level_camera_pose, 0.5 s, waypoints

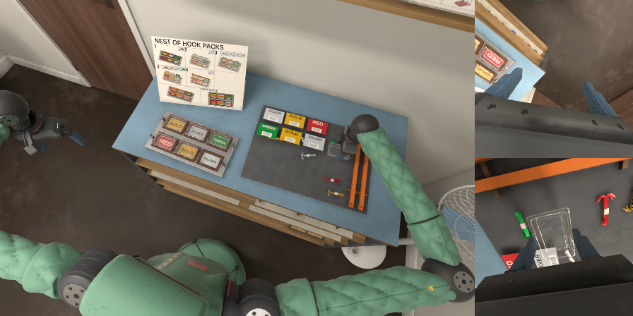R 460 916 410, 0 100 1, -25 1 -97, 65. L -569 708 332, 0 100 0, -98 0 -17, 110. Base. Camera 1000, 2 93 37, 100 -2 0
R615729353500600501475501403065 L358677333500600500402500483110 B500500500

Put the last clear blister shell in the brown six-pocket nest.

R566724351500600500470500404062
